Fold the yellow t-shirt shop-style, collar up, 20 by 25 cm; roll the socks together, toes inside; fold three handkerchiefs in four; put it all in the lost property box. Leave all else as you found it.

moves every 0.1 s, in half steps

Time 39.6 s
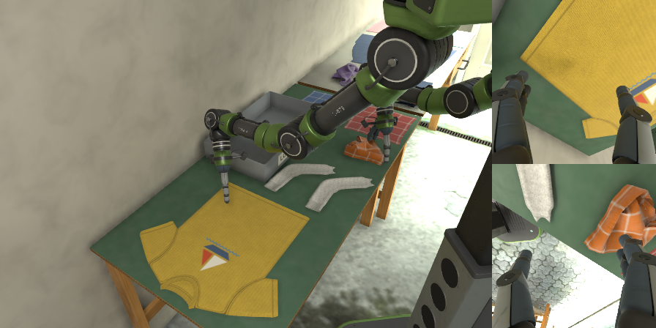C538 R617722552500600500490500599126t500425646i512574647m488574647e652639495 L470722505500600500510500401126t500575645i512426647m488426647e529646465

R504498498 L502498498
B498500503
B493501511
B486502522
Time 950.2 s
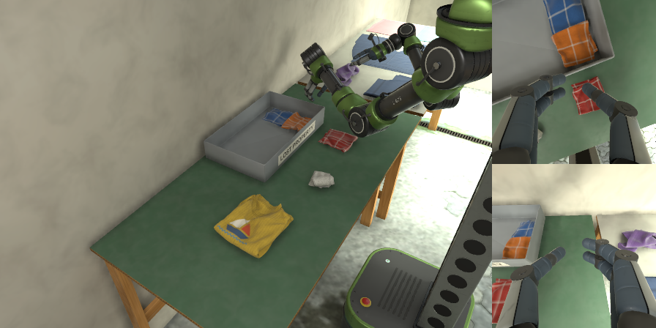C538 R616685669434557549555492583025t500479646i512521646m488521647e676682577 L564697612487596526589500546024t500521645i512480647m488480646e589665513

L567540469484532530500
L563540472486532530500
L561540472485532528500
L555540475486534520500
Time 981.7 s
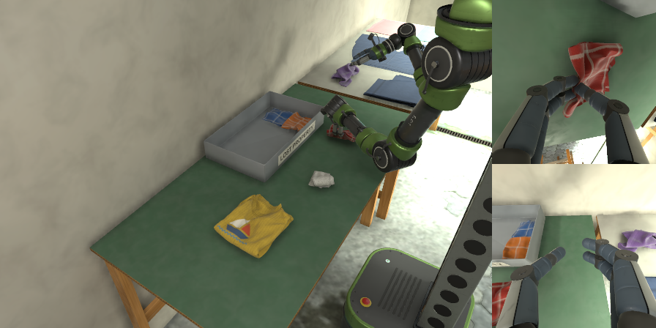C538 R616685669434557549555492583025t500479646i512521646m488521647e676682577 L590734599512595528546470583000t500510644i512498646m488497646e605682488

L498418502531510492500
L497414504531510492500
L495412505531510492500
L493414505526510495500
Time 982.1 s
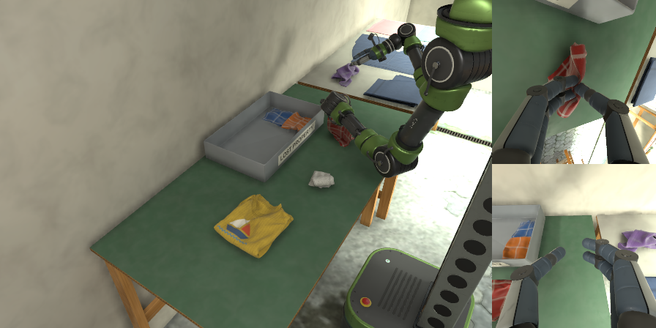C538 R616685669434557549555492583025t500479646i512521646m488521647e676682577 L590722601517589542549456575000t500510644i512498646m488497646e605683484

L493414507520510495500
L491416509516510498500
L487414512514510498500
L483416512512508500500
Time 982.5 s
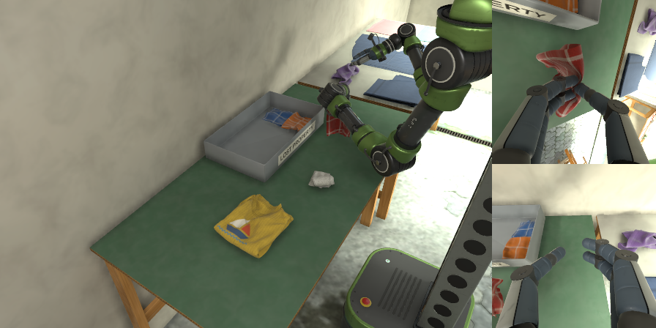C538 R616685669434557549555492583025t500479646i512521646m488521647e676682577 L588706603521584550552447567000t500509644i512498646m488497646e603682485

L482414514512508500500
L482414514512508500500
L480418515512510498500
L485440510
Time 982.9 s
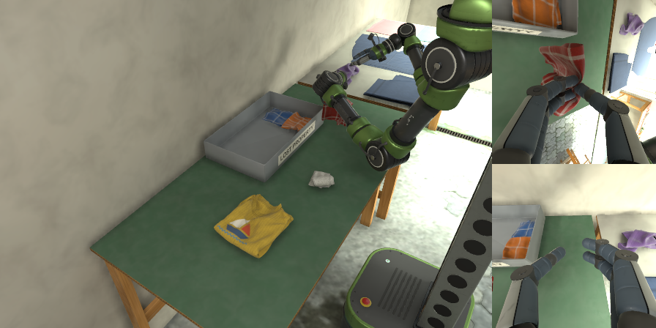C538 R616685669434557549555492583025t500479646i512521646m488521647e676682577 L585693606524580554555442561000t500509644i512498646m488497646e600681489

hold
hold
hold
hold
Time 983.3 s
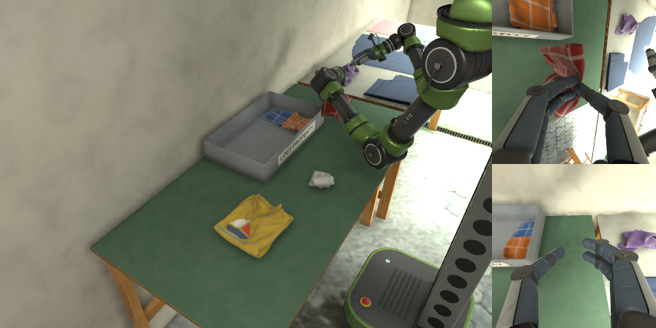C538 R616685669434557549555492583025t500479646i512521646m488521647e676682577 L584690606525580555555442559000t500509644i512498646m488497646e598680491

hold
hold
hold
hold
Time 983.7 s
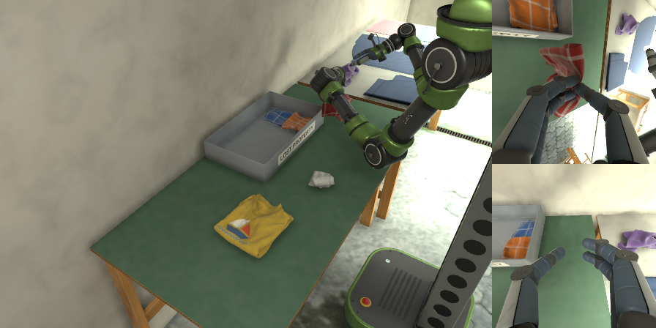C538 R616685669434557549555492583025t500479646i512521646m488521647e676682577 L584690606525580555555442559000t500509644i512498646m488497646e598680491

hold
hold
hold
hold
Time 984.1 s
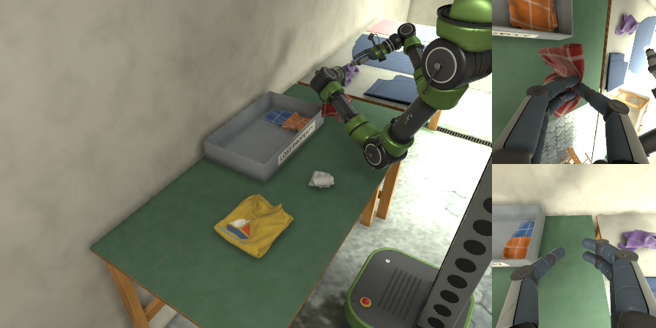C538 R616685669434557549555492583025t500479646i512521646m488521647e676682577 L584690606525580555555442559000t500509644i512498646m488497646e598680491

hold
hold
hold
hold
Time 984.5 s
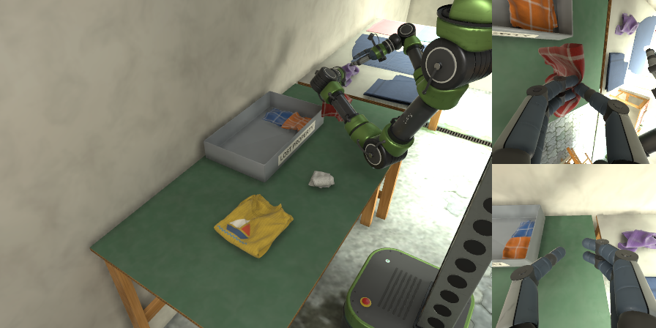C538 R616685669434557549555492583025t500479646i512521646m488521647e676682577 L584690606525580555555442559000t500509644i512498646m488497646e598680491

hold
hold
hold
hold
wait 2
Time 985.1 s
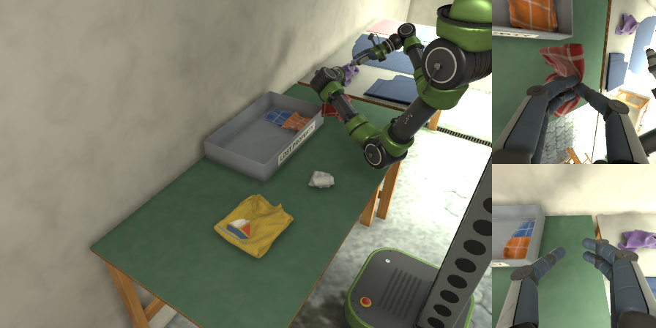C538 R616685669434557549555492583025t500479646i512521646m488521647e676682577 L584690606525580555555442559000t500509644i512498646m488497646e598680491

hold
L482474518500500502500
L467450539
L451432557501500504500
L447434561
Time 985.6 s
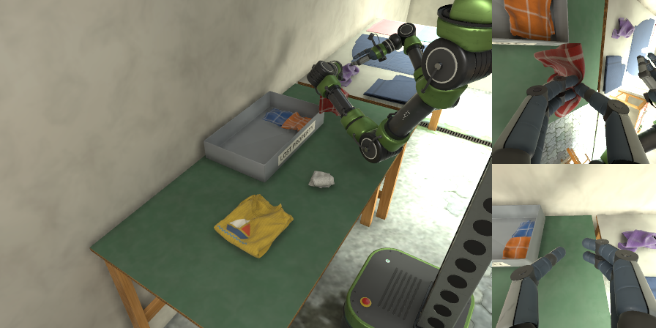C538 R616685669434557549556492583025t500479646i512521646m488521647e676682577 L580684611524580555556442559000t500509644i512498646m488497646e595676497

L445438562
L445444560500498502500
L445450558
L447456555
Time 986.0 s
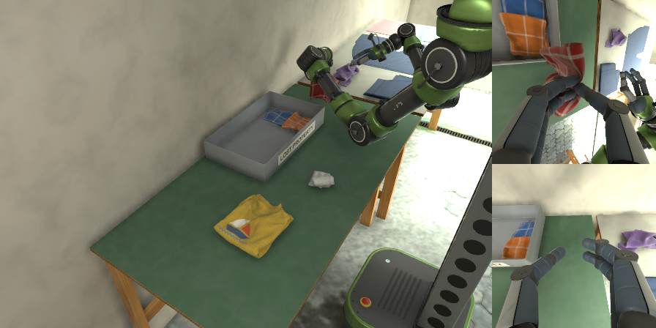C538 R616685670434557549556492583025t500479646i512521646m488521647e676682577 L571675622523580555556443560000t500509644i512498646m488497646e588668509

L447460555500500502500
L447462555
L447466555
L447470555
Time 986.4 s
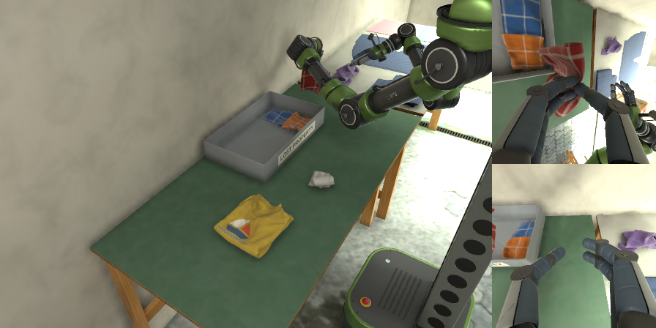C538 R616685670434557549556492583025t500479646i512521646m488521647e676682577 L563670632523581554557443560000t500509644i512498646m488497646e581658518

L446476553
L450480549
L464486533
hold
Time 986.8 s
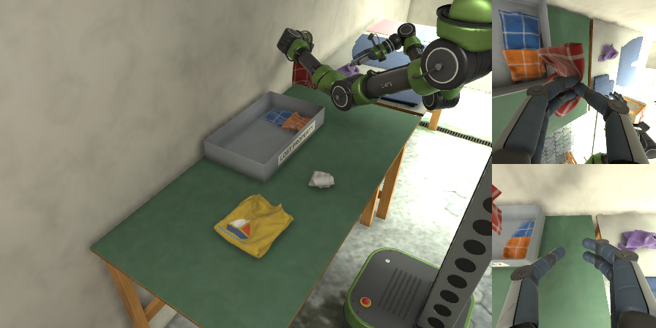C538 R616685670434557549556492583025t500479646i512521646m488521647e676682577 L554667640523581554557443560000t500509644i512498646m488497646e575646526

hold
hold
L501496496
hold
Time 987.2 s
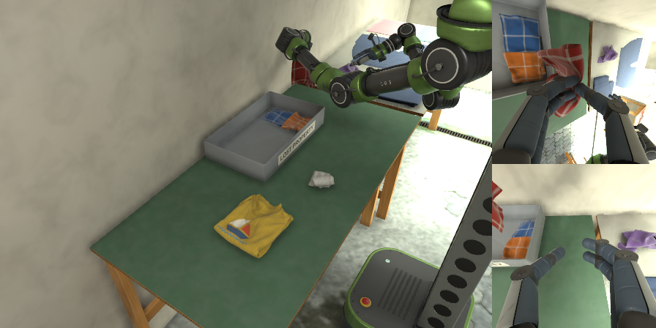C538 R616685669434557549556492583025t500479646i512521646m488521647e676682577 L554666641523581555557443560000t500509644i512498646m488497646e575645526

hold
hold
hold
hold
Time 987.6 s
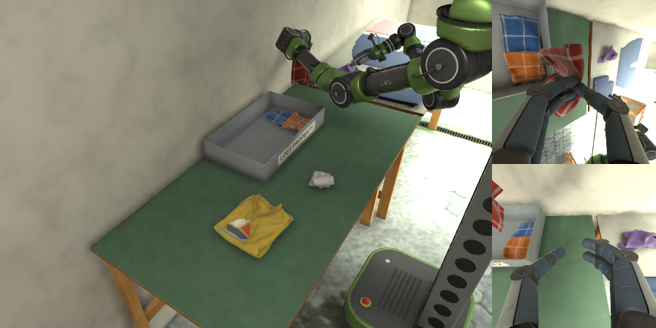C538 R616685670434557549555492583025t500479646i512521646m488521647e676682577 L553666641523581555557443560000t500509644i512498646m488497646e575645526

hold
R502504498 L501504496
R502516498e498516502 L501516496e498514502
R502532498e499534504 L501532496e498530502
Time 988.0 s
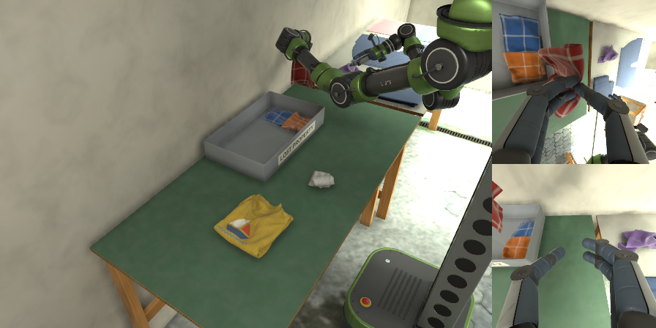C538 R616686670434557549555492583025t500479646i512521646m488521647e676683576 L554667641523581555557443560000t500509644i512498646m488497646e575645526

R499548496e498550502 L502550498e498546502
R499562496e498556500 L500562498e498552502
R499564496e500556500 L500564498e498554502
R500560498e500556500 L501560496e498554502
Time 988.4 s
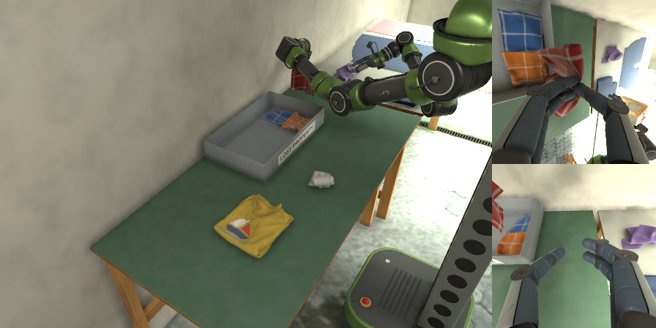C538 R616695669434557549555493583025t500479646i512521646m488521647e676691576 L554676641523581555557443560000t500509644i512498646m488497646e575653526

R502554498e498554502 L501554496e498552502
R502552498e499554504 L501552496e498552502
R502554498e498556502 L501554496e498552502
R500554498e498556502 L499554496e498552502
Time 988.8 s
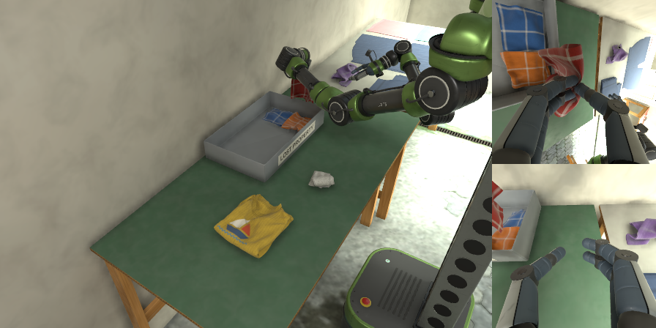C538 R616705669434557549555492583025t500479646i512521646m488521647e676700576 L554686641523581555557443560000t500509644i512498646m488497646e575663526

R500554498e498556502 L499554496e498552502
R499552496e499556504 L499552496e498552502
R499552496e498556502 L502552498e498552502
R499550496e499556504 L502550498e498552502
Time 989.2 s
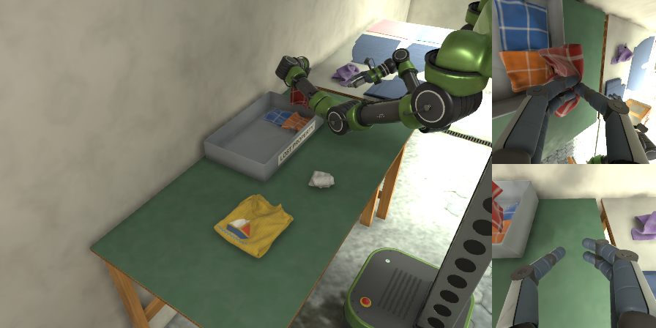C538 R616714669434557549556492583025t500479646i512521646m488521647e676710576 L553695641523581555557443560000t500509644i512498646m488497646e575672526

R502544498e499554506 L502544498e499550504
R502530498e499542506 L501530496e498540502
hold
hold
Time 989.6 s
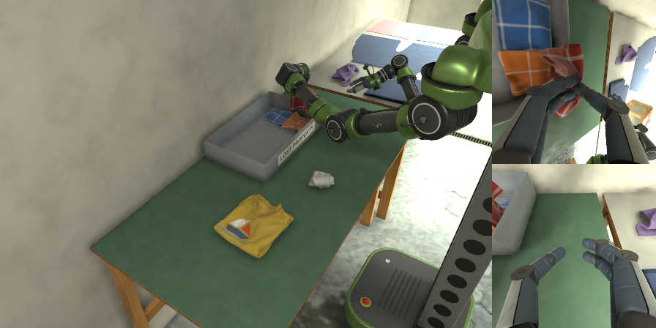C538 R616720670434557549556492583025t500479646i512521646m488521647e676717577 L554701641523581555557443560000t500509644i512498646m488497646e575679526

L501500496
hold
hold
hold
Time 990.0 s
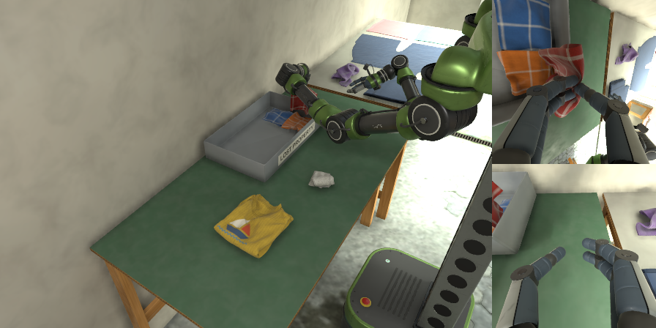C538 R616720669434557549556492583025t500479646i512521646m488521647e676717577 L554701641523581555557443560000t500509644i512498646m488497646e575679526

hold
hold
L509502509
L516506518
